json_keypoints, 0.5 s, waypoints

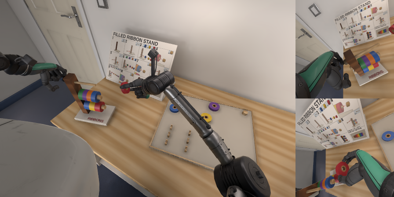R 610 43 188, 5 94 -34, 71 -27 -65, 44, tips 15 17 124, 24 76 126, 6 76 125, -10 43 56, -22 42 51. L 559 318 208, 0 -18 -98, -100 4 -1, 18, tips 17 -24 106, 17 -70 107, 6 -44 74, -10 -40 66, -22 -39 59. Base. Camera 178 -152 601, 67 17 -72, 20 -98 -4
{"right": {"points": [604.6, -70.2, 228.8, 587.4, 51.2, 209.1, 632.8, 33.8, 167.0], "thumb": [15.3, 16.7, 124.3], "index": [23.8, 75.7, 125.5], "middle": [6.4, 76.4, 125.4], "ring": [-9.9, 42.9, 55.9], "little": [-21.9, 42.3, 50.9]}, "left": {"points": [559.2, 339.0, 325.9, 539.9, 318.6, 207.6, 578.3, 317.1, 207.9], "thumb": [16.8, -23.5, 106.4], "index": [16.9, -70.1, 107.0], "middle": [6.2, -43.9, 73.8], "ring": [-9.8, -40.1, 65.9], "little": [-21.5, -39.0, 59.5]}, "base": [0.0, 0.0, 0.000]}

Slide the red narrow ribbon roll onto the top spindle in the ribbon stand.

{"right": {"points": [570.7, -10.6, 220.7, 557.9, 110.6, 233.6, 593.2, 107.9, 199.0], "thumb": [16.1, 34.5, 121.3], "index": [22.7, 66.5, 124.2], "middle": [6.3, 67.1, 123.3], "ring": [-10.0, 43.2, 55.8], "little": [-21.5, 42.3, 50.8]}, "left": {"points": [559.4, 338.9, 325.8, 540.1, 318.5, 207.5, 578.5, 317.0, 207.8], "thumb": [16.8, -23.6, 106.4], "index": [15.9, -70.0, 108.0], "middle": [6.2, -43.9, 73.9], "little": [-20.6, -38.3, 59.4]}}
